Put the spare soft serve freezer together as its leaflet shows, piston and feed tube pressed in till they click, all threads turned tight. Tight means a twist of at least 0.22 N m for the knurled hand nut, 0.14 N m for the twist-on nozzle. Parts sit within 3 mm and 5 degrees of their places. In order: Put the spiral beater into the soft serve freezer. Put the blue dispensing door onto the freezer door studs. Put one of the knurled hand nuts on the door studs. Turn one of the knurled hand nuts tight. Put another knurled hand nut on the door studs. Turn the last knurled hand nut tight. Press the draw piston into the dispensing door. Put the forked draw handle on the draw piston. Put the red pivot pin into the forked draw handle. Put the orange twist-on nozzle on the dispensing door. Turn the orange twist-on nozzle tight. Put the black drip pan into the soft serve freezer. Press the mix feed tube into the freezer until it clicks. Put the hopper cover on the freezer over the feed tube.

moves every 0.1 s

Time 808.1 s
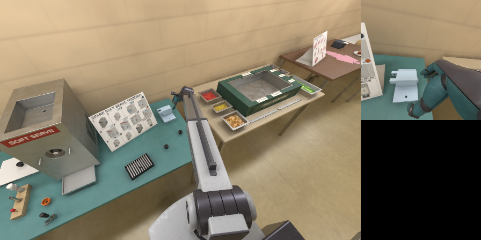C549 R487695463463592487491511599080t515500622i521595622m504595623r488596619l472594602e515643416 E474548

R469512524511478483500
R469512523511478483500
R469513522511479484500
R472512520510481485500
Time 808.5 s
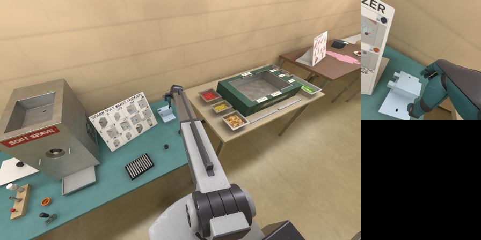C549 R475701472490599494461502592080t515500622i521595622m504595623r488596619l472594602e500646426 E474548

R477509517509484487500
R486505510505491493500
R495502503502497498500
hold
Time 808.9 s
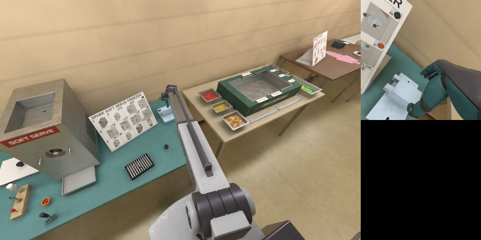C549 R471703476500600500451500587080t515500622i521595622m504595623r488596619l472594602e492648430 E474548

hold
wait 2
R501499500
hold
hold
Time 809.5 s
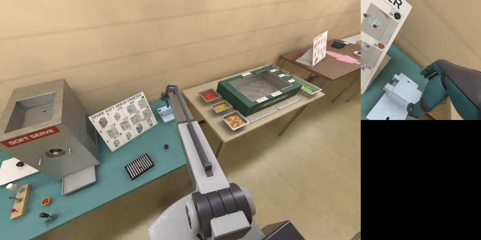C549 R471702476500600500451500587080t515500622i521595622m504595623r488596619l472594602e493648429 E474548

hold
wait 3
R500510499t500504500i500497501m500496500r500496500l500497501
R499520498500499500500i500498500m500499500
R497530497t500511500i500495501m500497500
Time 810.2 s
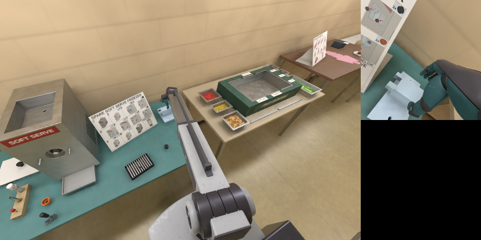C549 R471708475500600500450500587074t515504622i521592622m504593623r488592619l472592603e493651429 E474548

R497535496t500501500i500498500l500501500
R498534497t500505500i500496501m500497500l500500501
R499530498t500496500i500501500m500499500
R499523499i500501500
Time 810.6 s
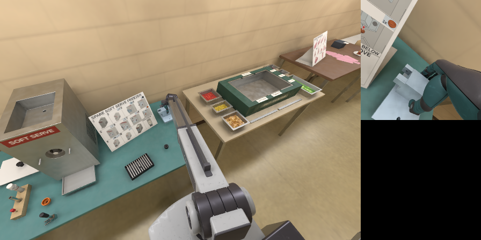C549 R470722474500600500450500587069t515507622i521590623m504591623r488592619l472591603e492663428 E474548

R500518500
R500510501
hold
hold
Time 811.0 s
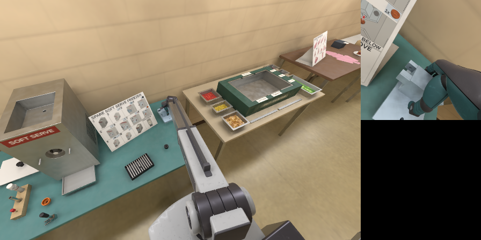C549 R470725474500600500450500587072t515504622i521591622m504591623r488592619l472591603e492668429 E474548

hold
Rt500504500i500497501m500497500r500496500l500497501
Rt500505500i500495501m500495500r500495500l500496501
Rt500505500m500495500r500495500
Ri500496500m500495500r500495500l500499500
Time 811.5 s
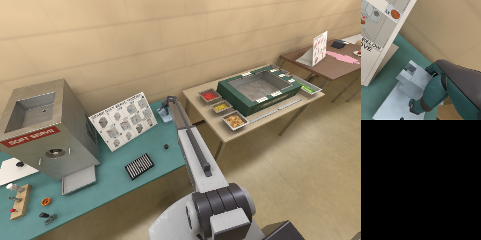C549 R470725474500600500450500587063t515508622i521587623m504587623r488587619l472588604e492668429 E474548

Rt500502500i500502500m500495500r500495500l500502500
Rt500502500m500495500r500495500
Rt500502500m500495500r500495500l500506498
Rt500503500m500495500r500495500
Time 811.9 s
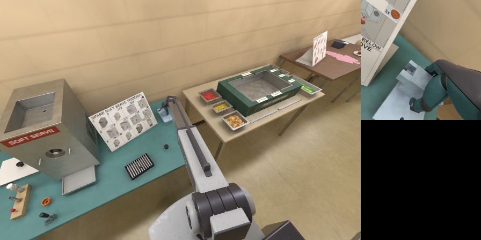C549 R470725474500600500450500587058t515512622i521589623m504580623r488580619l472592603e492668429 E474548

Rt500503500m500495500r500495500
Rt500503500m500499500r500495500
Rt500503500m500501500r500501500
Rm500501500r500502500
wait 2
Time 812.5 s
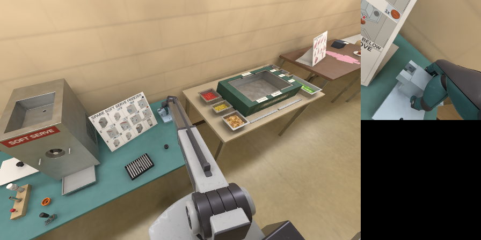C549 R470725474500600500450500587053t515516622i521589623m504579623r488579619l472594602e492668429 E474548

Rt499501500
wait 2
Rt500501500
hold
Rt500498500
Rt501514497i500491501m500494499r500498500l500499500
Rt503532489i499480500m500489497r500495499l500498501
Rt505543481i499473499m500485496r500493499l500499500
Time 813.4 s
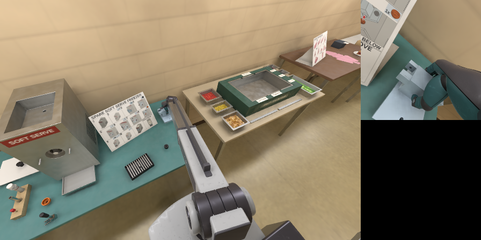C549 R470725474500600500450500587043t515520621i520579624m504577623r488578619l472593603e492668429 E474548

Ri500481499m500485496r500493499l500501500
Rt505542481m501484495r500493499l500499501
R500500500501500500500t505543480m501486496r500496500l500498501
Ri500485498r500497500
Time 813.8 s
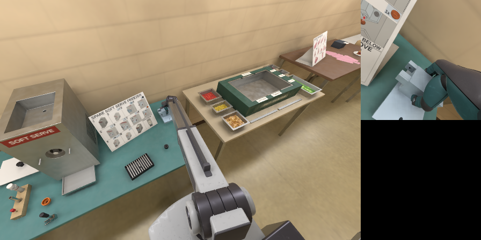C549 R470725474500600499450501587043t515519622i521577624m504576622r487576619l472591603e491667429 E474548

Rr500498500l500498501
hold
R500494501i499485498l500497501
R500483501
R502470500502498501500
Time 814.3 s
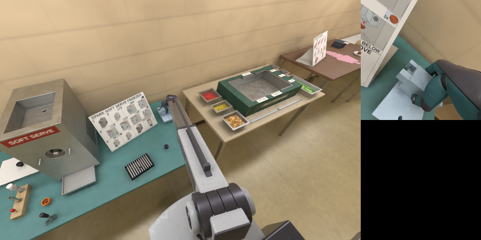C549 R470721474500600500450500587042t517521622i520579624m504577623r487577619l472588605e491665428 E474548

R504458499503496504500t503541480m500484496r501494499
R506457498505494507500
R507459498508492510500
R507463497511491511500
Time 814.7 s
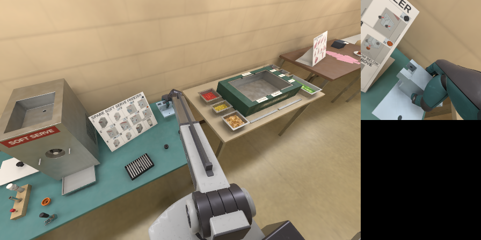C549 R472704474489599509442487581042t517521622i520579623m504577623r488577619l472588605e498654425 E474548

R505463497513493511500
R501461497515496511500t501540481i500483498
R498460496516498510500
R494459494516501510500
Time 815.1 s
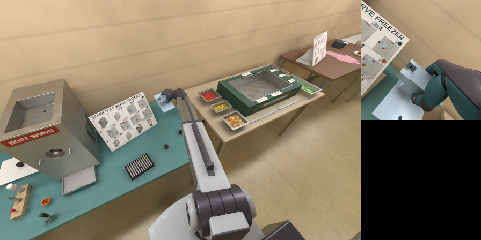C549 R471688473474592529442461571042t517521622i520579623m504577623r488577619l472588605e506648418 E474548

R491459491516503510500
R487459487515506509500
R484460483513509509500
R480463478510512510500
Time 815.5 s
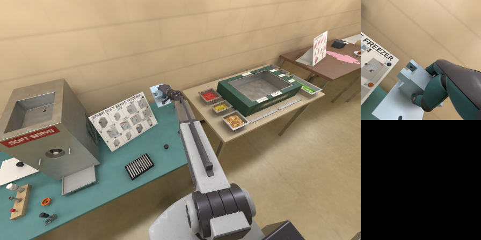C549 R465671468467580550455440567042t516521622i520578623m504577623r488577619l472588605e502644404 E474548

R476468472508514510500
R472473466505515510500
R471479461502515510500t500540481
R470484458500515510500
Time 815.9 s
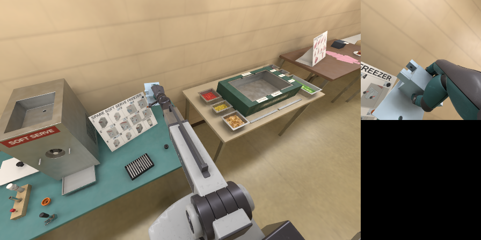C549 R453661453468572562480431570042t516521621i520578623m504577623r488577619l472588605e488640384 E474548

R471487455499515511500
R472490454498514511500
R473492453498513511500
R474494451498512511500
